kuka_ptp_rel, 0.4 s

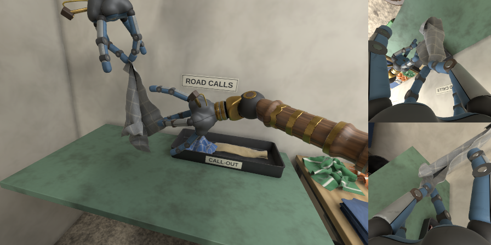R joints 75 49 -110 117 104 -47 25, 504 8 257, 0 94 -33, 100 1 0, 0, tips 0 -7 182, 116 0 177, 0 12 184, -116 0 177. L joints 58 88 -77 140 89 -84 -7, 502 132 456, 19 -25 -95, 1 97 -26, 0, tips 0 9 177, 116 0 177, 1 -11 176, -115 0 177. Torso joints 479. Base. Camera -42 -196 485, 90 22 -36, 26 -96 6

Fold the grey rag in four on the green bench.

R: PTP_REL {A1 -3.43, A2 8.69, A3 1.43, A4 6.90, A5 -9.02, A6 1.18, A7 15.57}
L: PTP_REL {A1 1.24, A2 0.95, A3 -0.19, A4 0.29, A5 2.19, A6 -0.88, A7 -1.34}
L: GRIP(0.0)
